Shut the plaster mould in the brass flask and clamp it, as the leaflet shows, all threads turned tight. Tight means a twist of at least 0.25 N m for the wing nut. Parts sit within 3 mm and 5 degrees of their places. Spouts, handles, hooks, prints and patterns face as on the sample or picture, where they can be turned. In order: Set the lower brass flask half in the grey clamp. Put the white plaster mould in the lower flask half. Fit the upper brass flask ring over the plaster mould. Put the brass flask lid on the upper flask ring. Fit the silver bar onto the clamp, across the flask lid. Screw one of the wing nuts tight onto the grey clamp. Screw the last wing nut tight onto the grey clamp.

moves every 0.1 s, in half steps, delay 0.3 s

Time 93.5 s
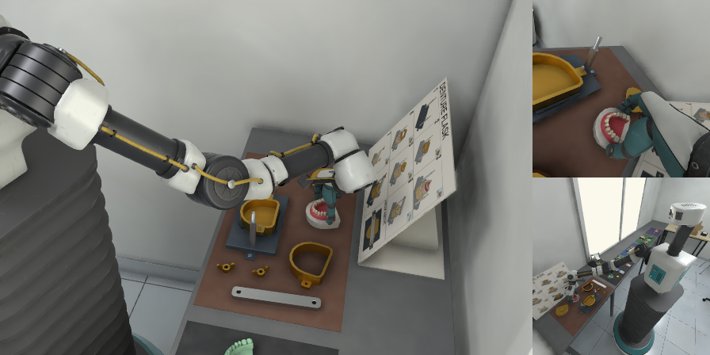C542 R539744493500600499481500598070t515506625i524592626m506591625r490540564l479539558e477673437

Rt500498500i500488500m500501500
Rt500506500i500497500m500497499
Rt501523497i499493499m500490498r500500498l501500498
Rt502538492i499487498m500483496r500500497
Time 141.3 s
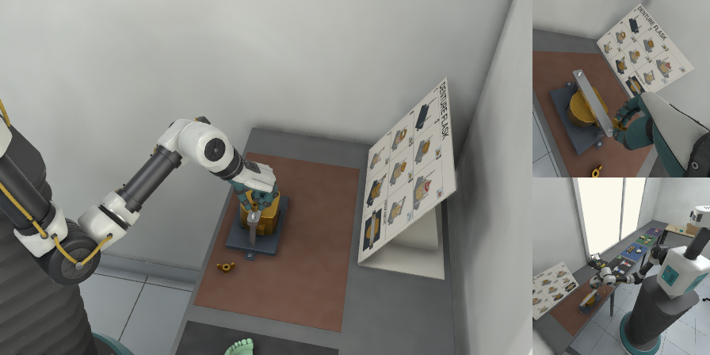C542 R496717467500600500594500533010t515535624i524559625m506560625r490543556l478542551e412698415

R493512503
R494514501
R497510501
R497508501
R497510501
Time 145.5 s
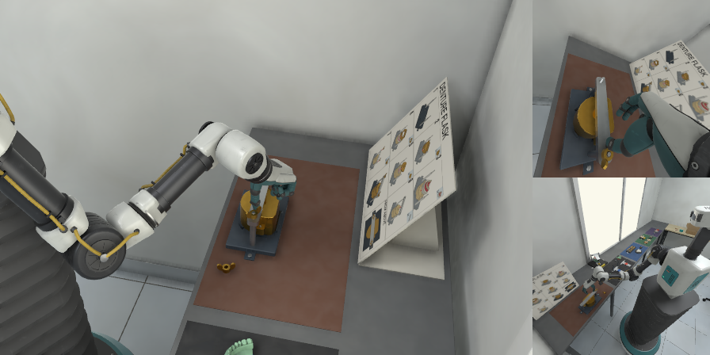C542 R504722475499600500567500574042t521517625i524574625m506574625r490540566l479539559e425693413

R459500478500488500500t494496500
R454500494500488500500t496493501
R455498514500488500500t500492501
R461498527500486500500t502493501
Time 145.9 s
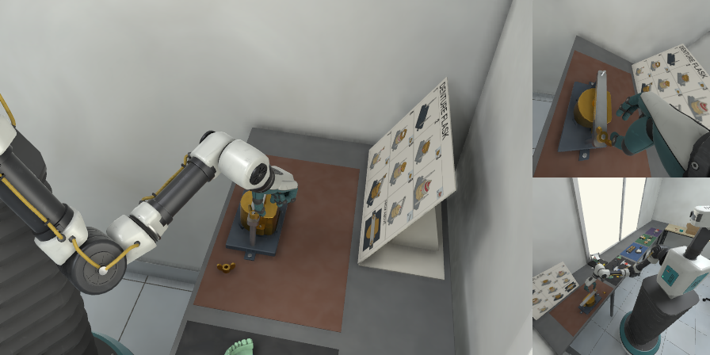C542 R503722469500600500561500579033t515527623i524574625m506574625r490540566l479539559e427692403

R475498539500488500500t504494501
R490496541500488500500t505497501
R507496540500488500500t506499501
R520498535500488500500t506503500
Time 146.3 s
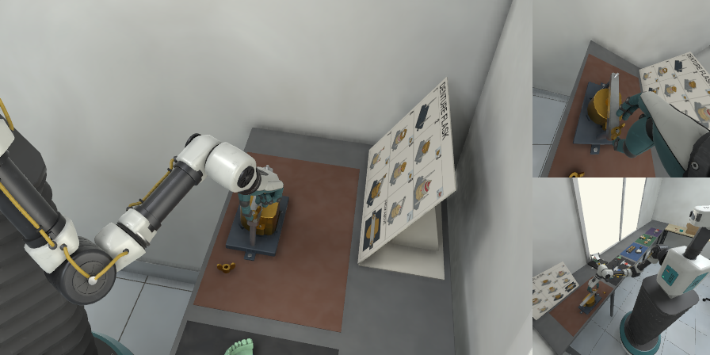C542 R495722470500600500553500585040t510520624i524574625m506574625r490540566l479539559e422694402

R531498522500488500500t505505500
R535496508500488500500t503508500
R535496490500488500500t500509500
R530496476501488498500t497509499
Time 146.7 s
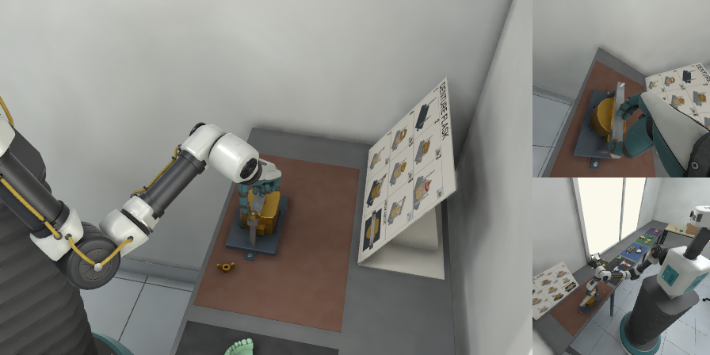C542 R496722477500600500546500589048t515512625i524574625m506574625r490540566l479539559e424694410

R517498466501488498500t495506499
R504498460498488499500t493503499
R487498461498488499500t493499500
R472500465500488500500t493496500
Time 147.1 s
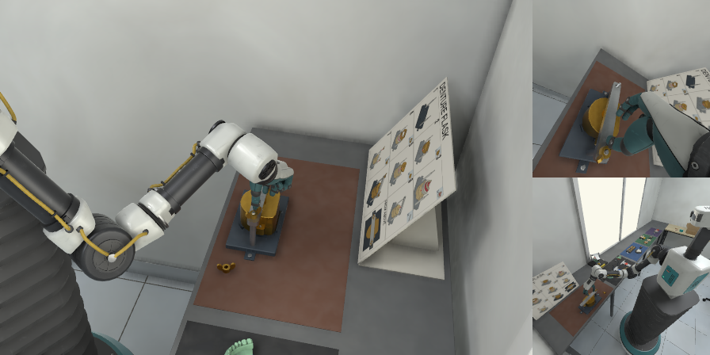C542 R501723477499600500539500592041t521518625i524574625m506574625r490540566l479539559e430690410

R459500478500488500500t496494500
R453498491500488500500t499492501
R456498509500488500500t501493501
R462498525500488500500t503494501
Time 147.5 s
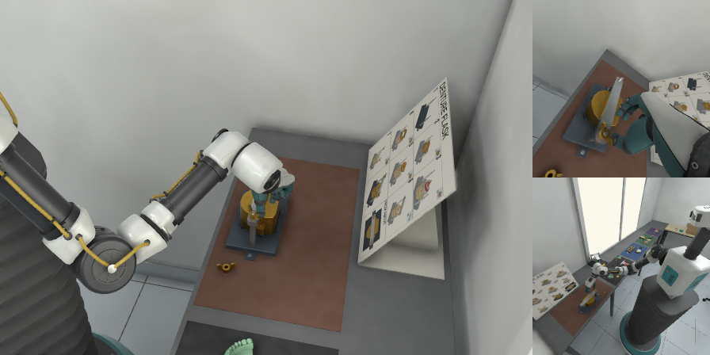C542 R501722470500600500531500595033t513526623i524574625m506574625r490540566l479539559e431689401

R474498536500488500500t505496501
R489496543500488500500t506499500
R506498539500488500500t506502500
R519496536500488500500t505505500
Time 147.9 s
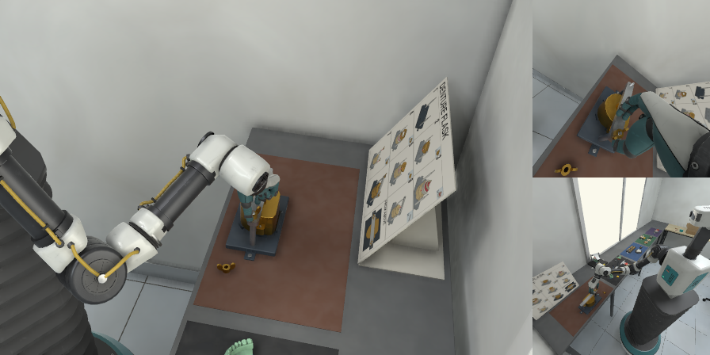C542 R493723470500600500522500597042t509517624i524574625m506574625r490540566l479539559e428690400

R531496522500488500500t504508500
R531496511500490500500t501509500
R511496502500498500500t499509499
R487496499500504500500t496507499
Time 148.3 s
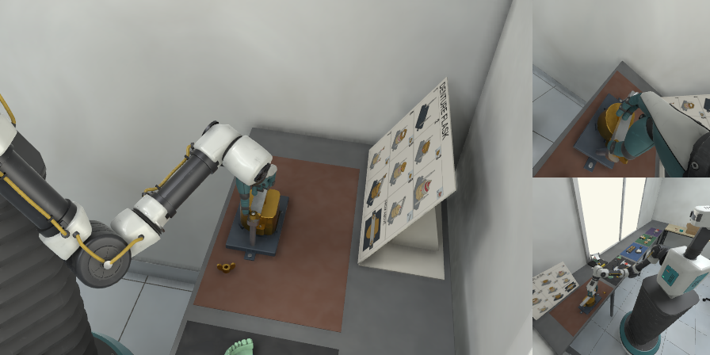C542 R493723478500600500514500599048t516512625i524574625m506574625r490540566l479539559e429691409

R479496499501506498500t495504499
Rt497499500
Rt499497500
hold
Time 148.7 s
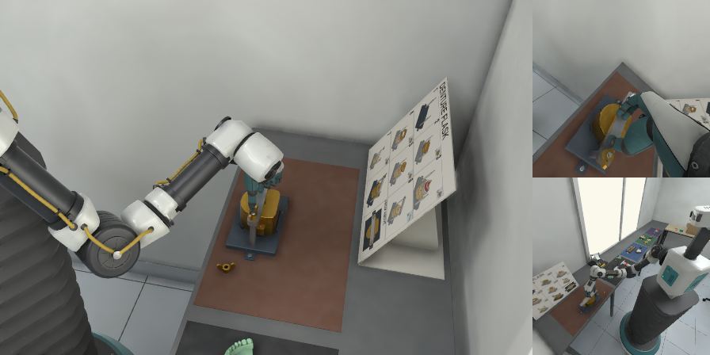C542 R496723479499600500511500599038t518521624i524574625m506574625r490540566l479539559e431689411

hold
R513498501500494500500
R526496500500490500500
R533496490500488500500
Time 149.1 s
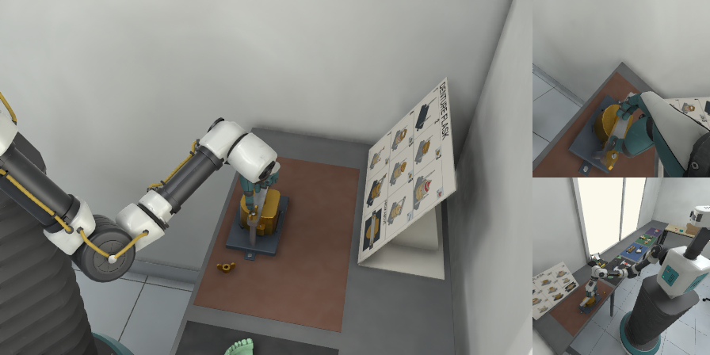C542 R494723479500600500513500599039t515521624i524574625m506574625r490540566l479539559e430690411

R527498477500488500500t497500500
R516498465498488499500t495499500
R503498459498488499500
R487498458500488500500t495496501
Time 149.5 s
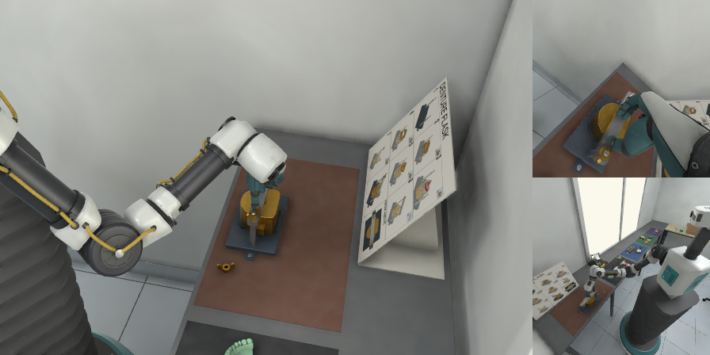C542 R498723479500600500507500600040t519520624i524574625m506574625r490540566l479539559e434688412

R471500464500486500500
R459500478500486500500t500495501
R454498494500488500500
R456496509500488500500t503497500
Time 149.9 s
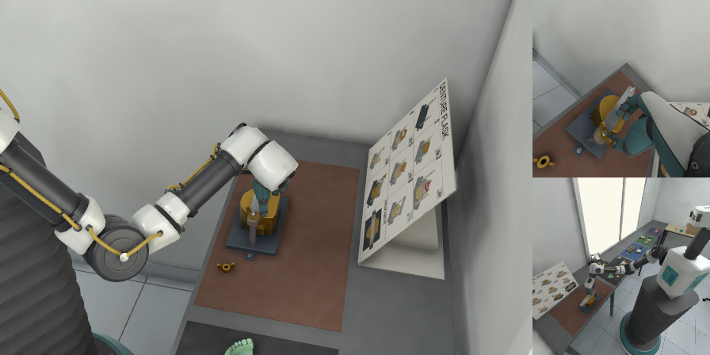C542 R501723473500600500501500600037t514523624i524574625m506574625r490540566l479539559e437686405

R461496523500488500500t504498500
R475498534499488502500t505500500
R487498542499488502500t506503500
R504498541500488500500t505505500
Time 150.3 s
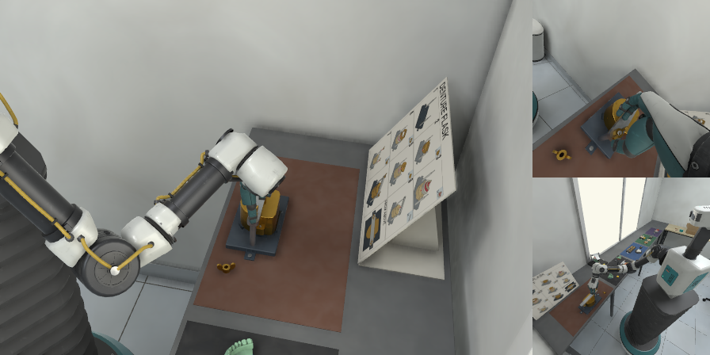C542 R493723469500600500491500600042t510518624i524574625m506574625r490540566l479539559e434687400

R518496535500488500500t504507500
R531496522500488500500t501509499
R534492510501488498500t499509499
R525480497501490498500t496507499
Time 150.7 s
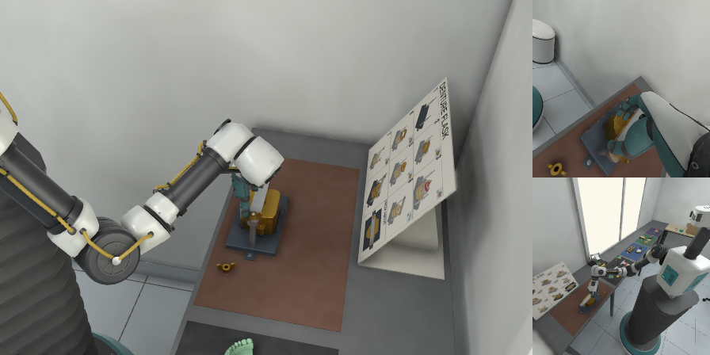C542 R490723476500600500482500598047t516513625i524574625m506574625r490540566l479539559e433688409

R515468488501490498500
R507470467501480498500t488503500
R503482447501468498500t488498501
R500492441498464499500t486494501
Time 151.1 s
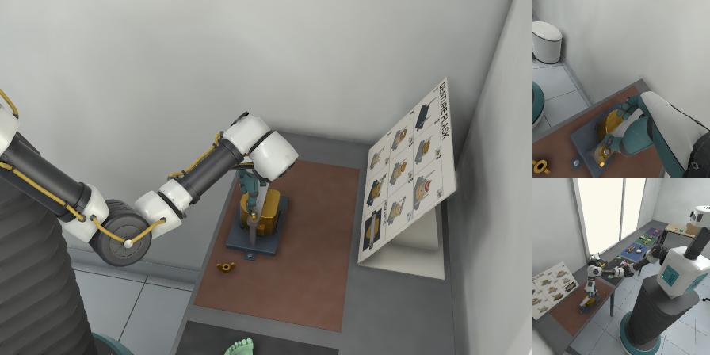C542 R494723478499600500474500597039t526521624i524574625m506574625r490540566l479539559e437685415

R498496451500470500500t494494500
R496496473500482500500t500496500
R495496490t503497500
hold
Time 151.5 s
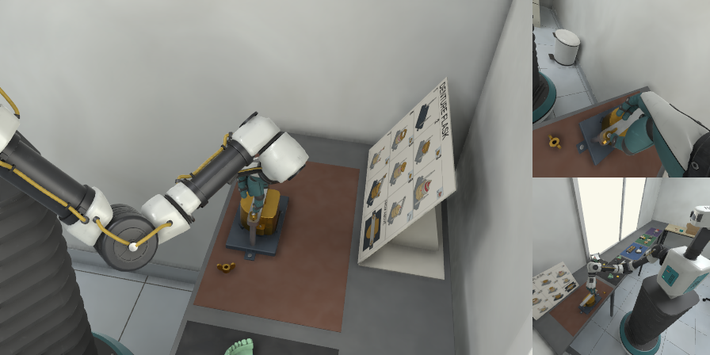C542 R495719470500600500457500590036t514524624i524574625m506575625r490540566l479539559e441682409

hold
hold
hold
hold
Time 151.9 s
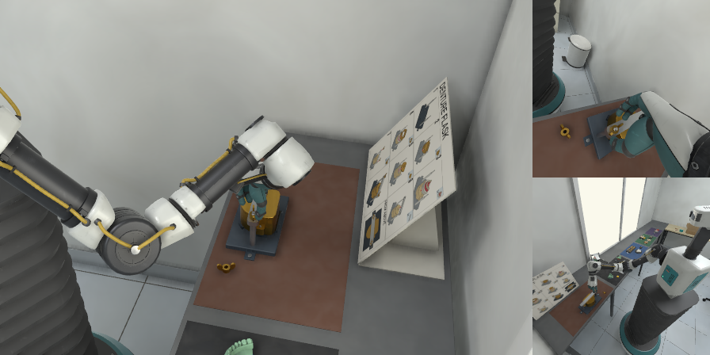C542 R495719466500600500450500587040t514519624i524574625m506575625r490540566l479539559e442681407

hold
R497498501500478500500t500506500i500495500m500495500
R497500498498454499500t500512500i500489500m500489500
R498504499498440499500i500489500m500489500
R498508499500442500500t501508498i499496499m500496499r500500499
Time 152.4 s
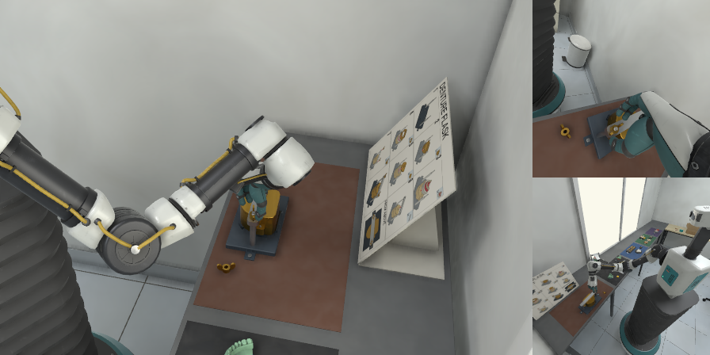C542 R495719466500600500449500586040t515519624i524574625m506574625r490540566l479539559e442681407

R497508501500464500500t500502500i500497500m500497500r500500501
R498508499500486500500t501508498i499496499m500496499r500500499l500500499
R497504498t502519493i499489497m500490496r500500497l500500497
R497500498500502500500t500501500i500499500m500499500r499500500l500499500
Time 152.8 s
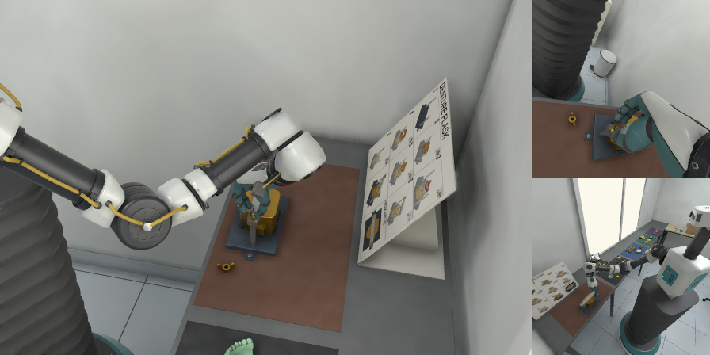C542 R495721466500600500423500564018t515531624i524564625m506564625r490540566l479539559e446678418

R494498501500518500500t501503499i500500501m500498499r500500499l500500499
R493498503500538500500t502507498i499500500m500496499r500500497l501501498
R494498501500552500500t502507498i500498499m500497499r500500497l501501497
R494496501500556500500m500496499r500500497
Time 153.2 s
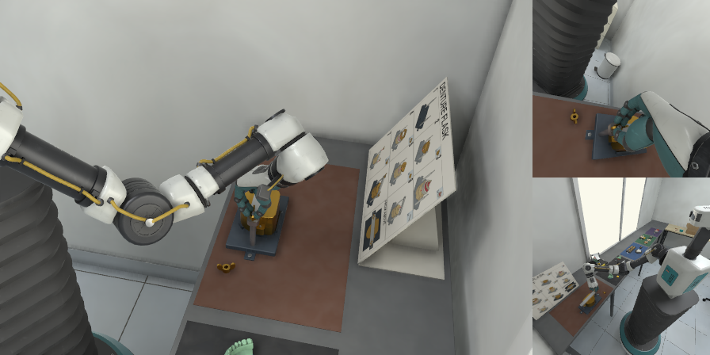C542 R495722466500600500420500559008t515536622i523557623m506561624r490540564l479539558e446677420

R496498502500562500500t502505499m500497499r500500497l500500498
R496498502501566498500t502504500i500501501m500497500l500500498
R495498504501568498500t502503500m499498500r500501497l500501498
R496498502500568500500t502502500i500501501l500501498
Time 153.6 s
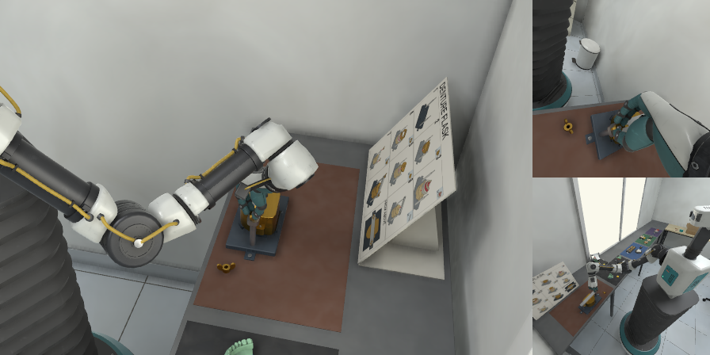C542 R495722466500600500441500581009t514535623i523557623m506560624r490540561l479540555e443681411

R498498503500568500500t502501500i500502501m500499500
R498498503500568500500t504500500r500501501l500500501
R500500504499568497500i500502500r500501502
R501500503498566499500t505500500m499498499r500500503l501499503
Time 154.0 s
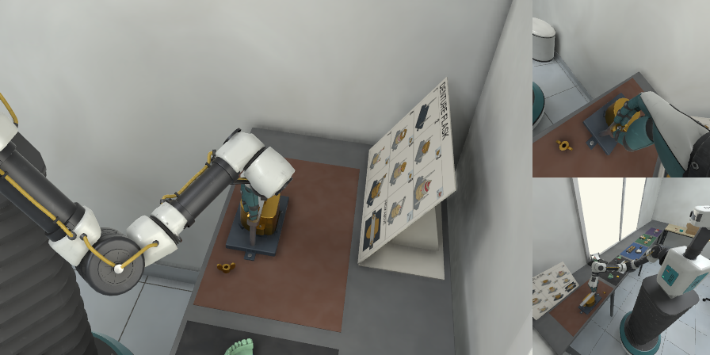C542 R494722466500600500484500599011t513534624i523558624m506561625r490541558l478541553e436685399

R499500502500556500500r500499503
R500500500500546500500m499498499r500499503l501499503
R503500499498540499500t506501500i501501500
R503500499498538499500t506502500
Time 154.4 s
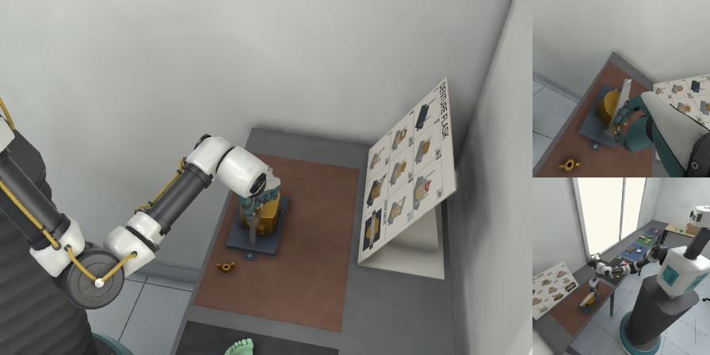C542 R494722467500600500529500596016t510531624i523560625m507563626r490542560l478541554e428689396

R503500499498538499500t507503500i500499500
R503500499498538499500t508506500m498496499r500500499l500500499
R504500498498538499500r500501498l500500498
R502500497498536499500r500500497
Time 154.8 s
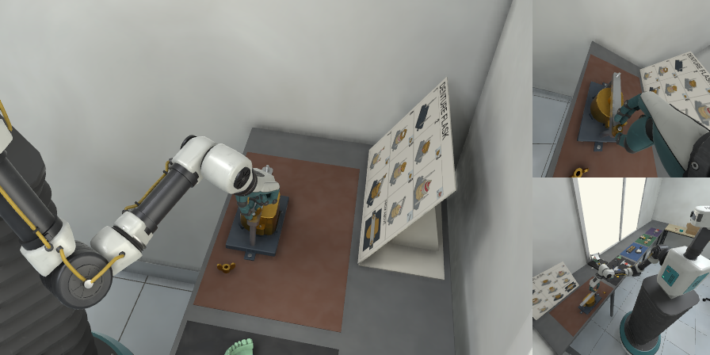C542 R494722468499600501557500582017t507531623i524561625m508564626r490541563l479539557e422693398

R502500497497526498500t509504500r500501498l500501498
Ri500501500m498496499l500501499
Rt510503500r500500501l500500501
Rt511502501m498497499
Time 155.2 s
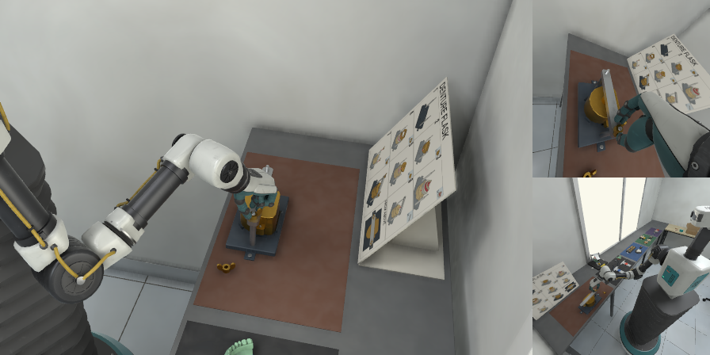C542 R494722468500600501575499566016t505531623i523560625m508565626r490541560l479540555e417696403

Rr500499502l500499502
R503500495497490501500t511501501i500502501m499498499r499500502
R502500494497468501500t510494501i501508501m499504499l500500502
R502498494498450499500t509488501i500514501m500511500r500500502
R500496496498442499500t508486501i500514500m500513500r500499503l500500502
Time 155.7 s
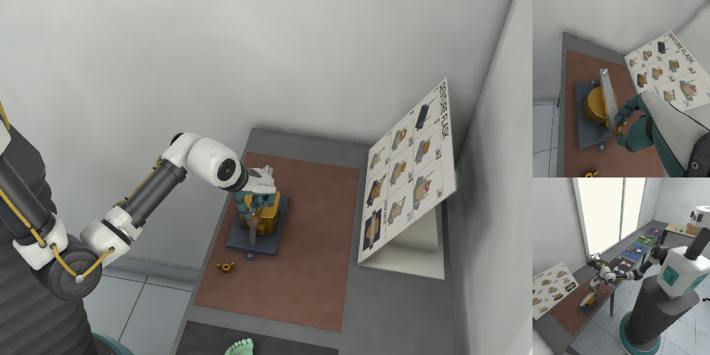C542 R494722468500600501576499565017t504531624i523561625m508565626r490541562l478539556e416697405

R498488496498452499500t504489500m499510500r500499503
R493474496500470500500t501495499m498504499
R484468487500476500500t500498500m498501500l501500501
R472468470500466500500
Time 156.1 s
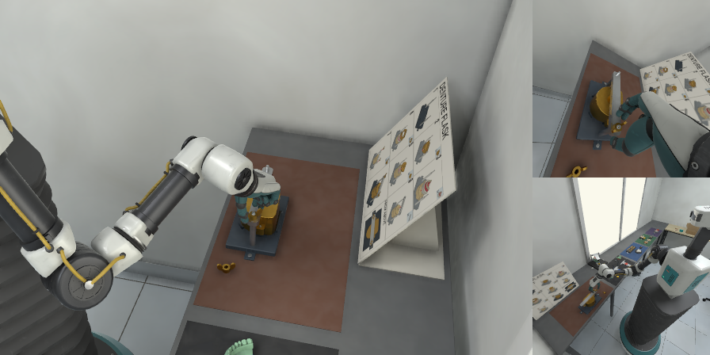C542 R495722467500600500550500587042t514519625i524576626m508576626r490540565l478539558e422693398

R461476451500452500500
R454486442500444500500t500501500
R454508442501444503500
R459532452501452503500
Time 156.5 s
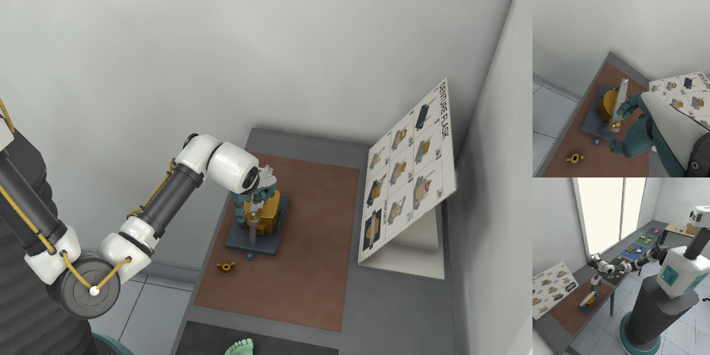C542 R492717464500600499534500594048t515515625i524578626m506578625r490540566l479539559e428688389

R471558467500464500500
R481578481500478500500
R489582491
R495572497499496502500
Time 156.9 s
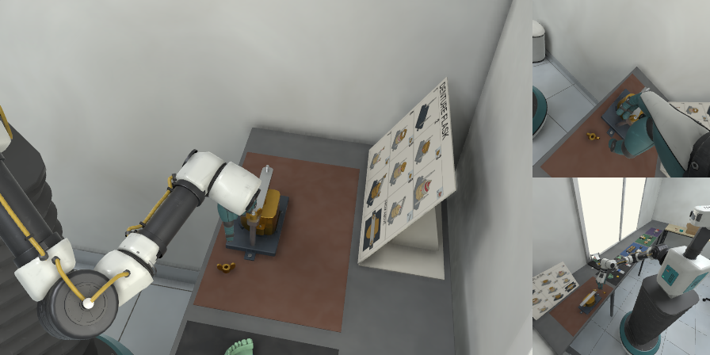C542 R484719453500600500498500600047t515516625i524578626m506578626r490540566l479539559e433675371

R500554500
R499536502
R499520502
hold
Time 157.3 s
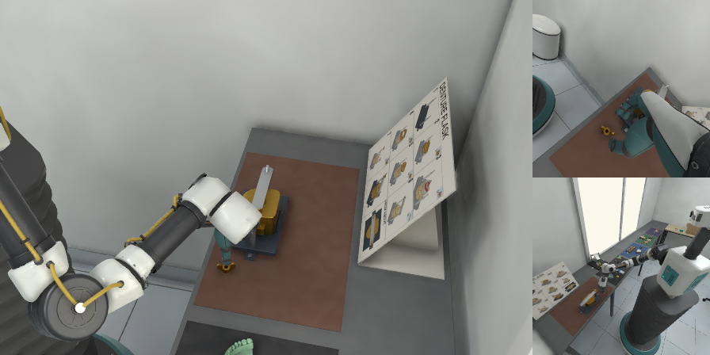C542 R481736450500600500487500599047t515516625i524578626m506578626r490540566l479539559e427681374

hold
hold
hold
hold
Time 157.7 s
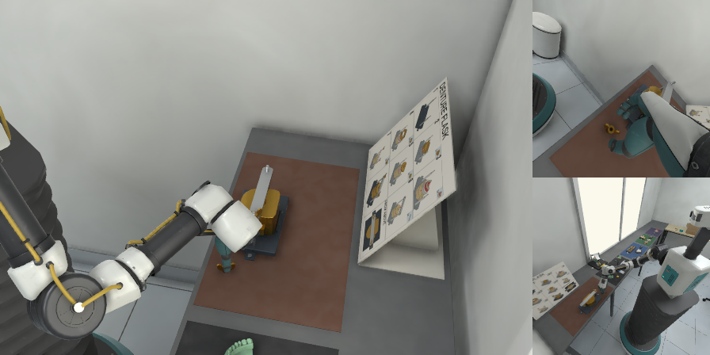C542 R481740450500600500487500599047t515516625i524578626m506578626r490540566l479539559e425684377

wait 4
R499510502t500505500i500494500m500495500
R501522503501500498500
R501532503t500505500i500494500m500495500
R499534502t500505500i500496500m500495500
R499530502t500503499m500498499
R499520502t501512497i499493498m500494498r500501498l500500499
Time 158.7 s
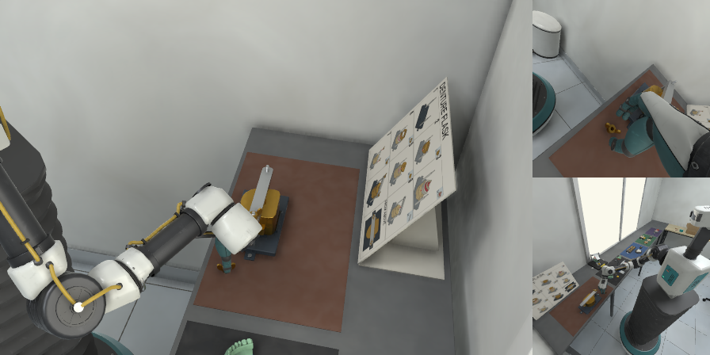C542 R481742450500600500487500599040t515519625i524573626m506574626r490540566l479539559e425685378

Rt500504499i500497499m500498499r500500499l500499500
R499500502t501508499i500496499m500495499r500500498l500500498
Rt499495502i501504501m500502501r500500501l500500501
Rm500502501
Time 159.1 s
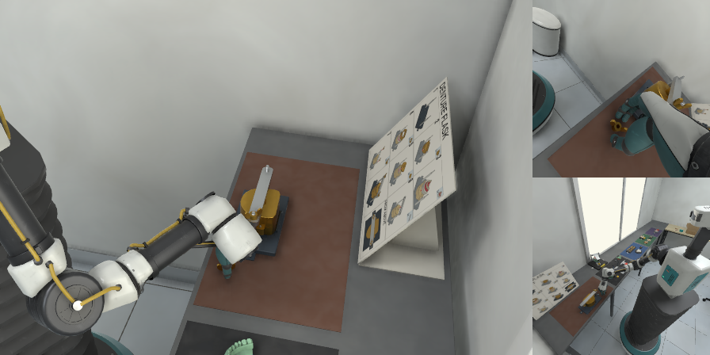C542 R482748450500600500487500599031t515524624i524569626m506570625r490540566l479539559e423687381

hold
Rt500510500i500489500m500489500
Rm500489500
Rt500507500i500494500m500493500
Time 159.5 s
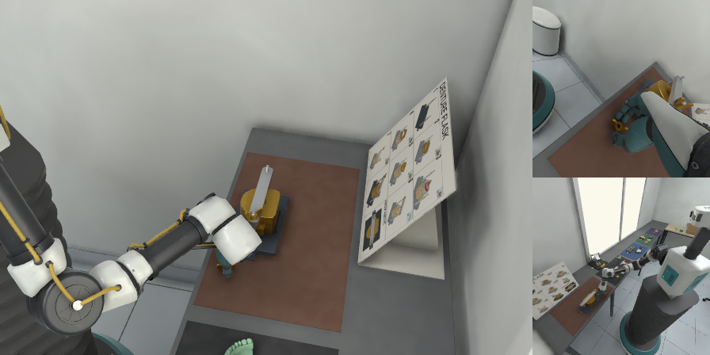C542 R482749450500600500487500599027t515527624i524568625m506569625r490540566l478539559e423688382

Rt500501500i500499500
Rt501506498i499497499m500499499r500500499l501500499
Rt501511496i499494498m500496498r500500497l501500497
Rt501511496m500495498
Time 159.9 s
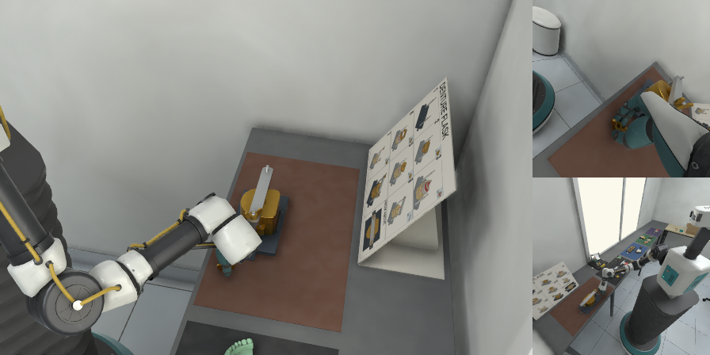C542 R482749450500600500487500599013t515533625i524560626m506560625r490540566l478539560e423688382

Rt501511497i499493498m500494498r500500497l501500497
Rr500500497l501500497
hold
R499488502500504500500r500500497l500500498
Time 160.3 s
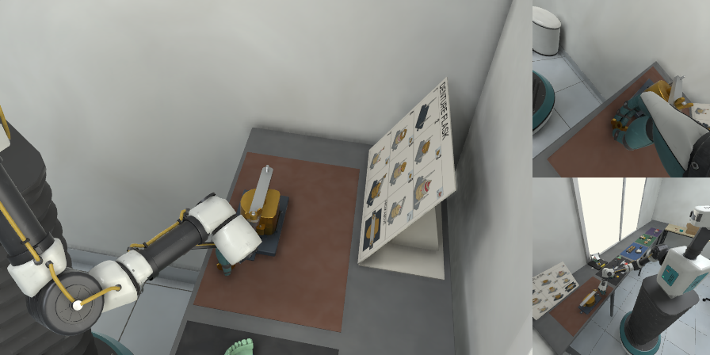C542 R482749450500600500487500599011t515535624i524560625m506560625r490540564l479539557e423688382

R499472502500510500500
R498446499500522500500r500501497l500500498
R498418499500534500500
R500398507500546500500
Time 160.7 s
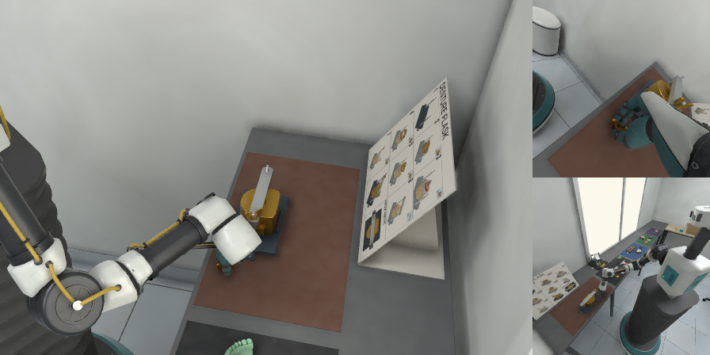C542 R482748450500600500488500599010t515534624i524559626m507559625r490540560l479539554e423687381

R502392518500554500500t502512496r500501498l500501499
R507402533500560500500t502513496i498493498
R517420551500562500500l500501499
R526444567500562500500r499501499l500501499
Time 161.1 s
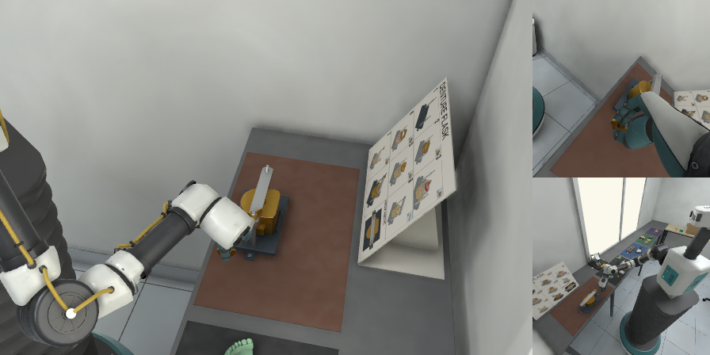C542 R482734450501600500510500600010t515534624i524559626m507559625r490541558l479539553e424682372

R532466580500560500500
R533482588500558500500
R536490599499560502500
R537492605499562502500
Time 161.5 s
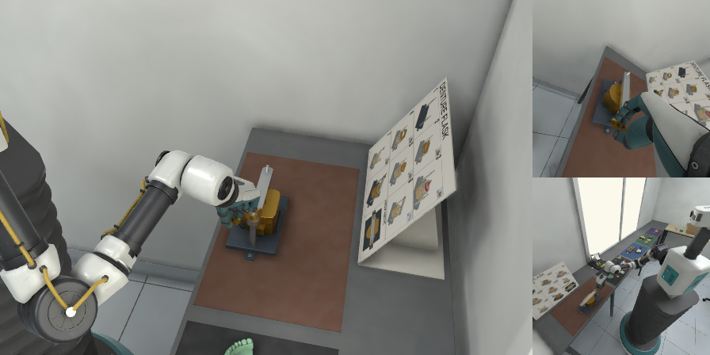C542 R485718459501600500550499587010t515534624i524560626m507559625r490542556l478541551e421688381

R538494608497562501500
R537494605498560499500
R535496604498560499500
R532498594498556499500
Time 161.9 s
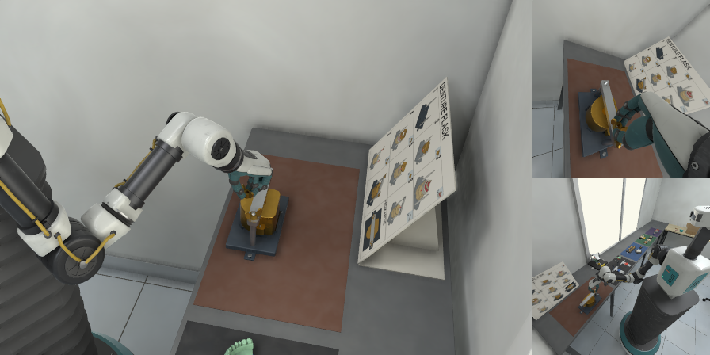C542 R492715474500600501577500563010t515534624i524560626m507559625r490542556l478541551e414697420

R526500581498548499500
R517504561499540497500
R509510537501528498500
R502512518501518498500
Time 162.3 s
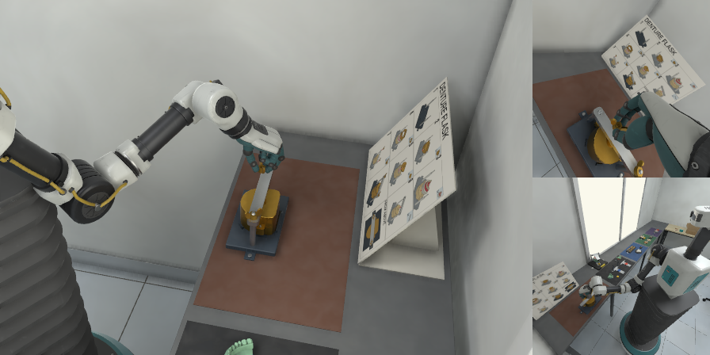C542 R499715495499600500597501526010t515534624i524560626m507559625r490542556l478541551e414689447

hold
hold
hold
hold
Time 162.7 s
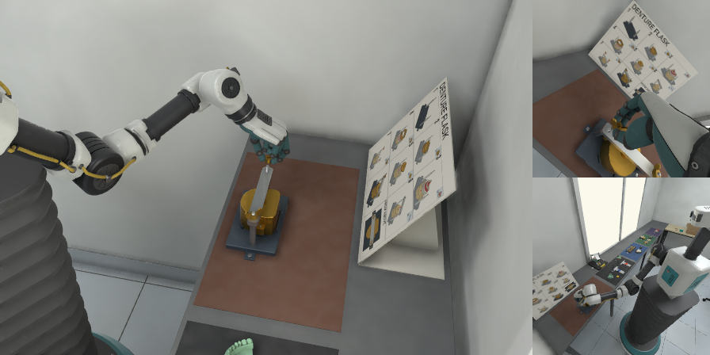C542 R503717506500600500600500499010t515534624i524560626m507559625r490542556l478541551e417683456

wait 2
R496504500
R494512498499500502500
R494514498
R496510500
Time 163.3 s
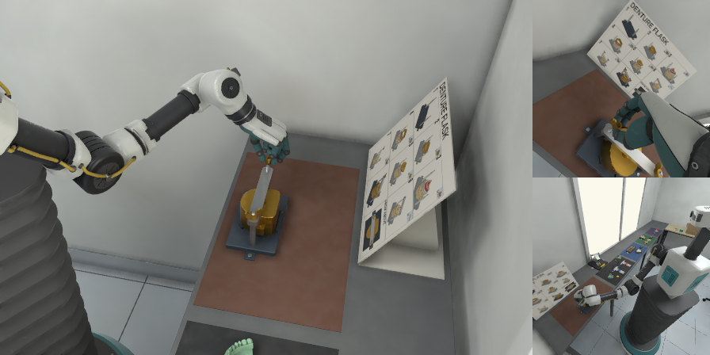C542 R503717506500600500600500499010t515534624i524560626m507559625r490542556l478541551e417682457

R497510501
R497510501
R498510499
R498508499
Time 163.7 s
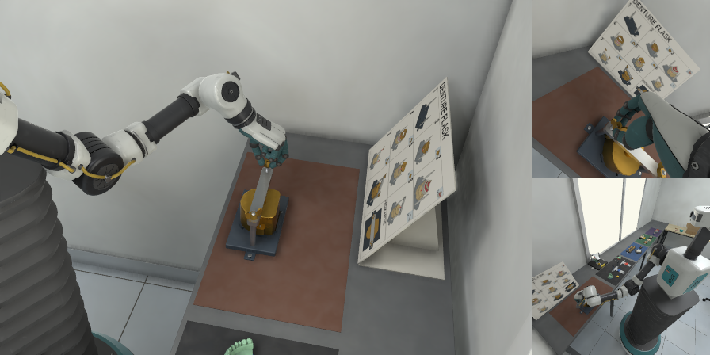C542 R503720506500600499600500499010t515534624i524560626m507559625r490542556l478541551e416683456

R497504501
hold
hold
R503496499t500506498i499496499m500497499
